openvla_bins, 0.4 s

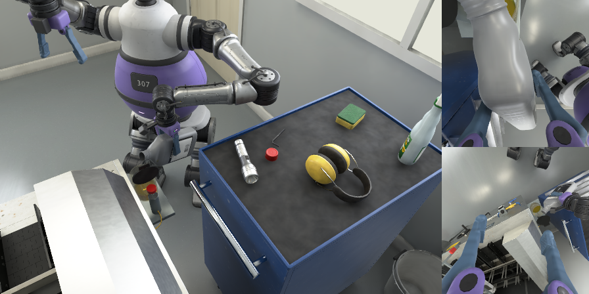R -432 -252 906, -1 69 72, 97 18 -16, 100. L -180 -5 1173, -1 69 72, -72 -51 47, 55. Camera 1746, 1 -69 -72

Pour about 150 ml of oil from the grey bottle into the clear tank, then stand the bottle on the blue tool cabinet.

128 128 128 128 128 128 255 130 128 130 148 142 115 118
